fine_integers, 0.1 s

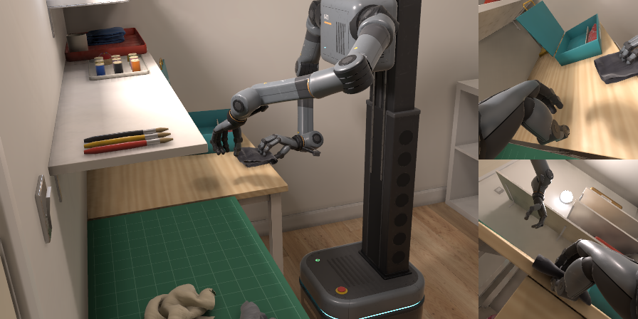R 364 -107 787, 84 12 -54, 53 8 84, 17, tips 18 35 120, 25 66 123, 6 71 123, -15 70 121. L 562 103 920, -1 -1 -100, -48 88 0, 35, tips 17 -21 124, 26 -72 125, 6 -72 125, -15 -73 121. Base. Camera 970 1757 1581, -24 -90 -38, -96 28 -6
36365,-10663,78693,15016,17516,9587,1656,1770,3522,12025,2528,6583,12280,560,7072,12314,-1466,7027,12141,56186,10251,91976,7712,-30324,41,3482,1689,-2100,12356,2582,-7225,12490,560,-7238,12464,-1487,-7251,12088,0,0,0

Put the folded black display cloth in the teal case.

36153,-10627,78682,15015,17514,9584,53,1870,4822,11625,2428,5683,12080,560,6372,12214,-1466,6527,12141,56187,10254,91978,7678,-30318,27,3471,1647,-2061,12356,2574,-7233,12488,560,-7204,12459,-1479,-7259,12084,5,0,-1
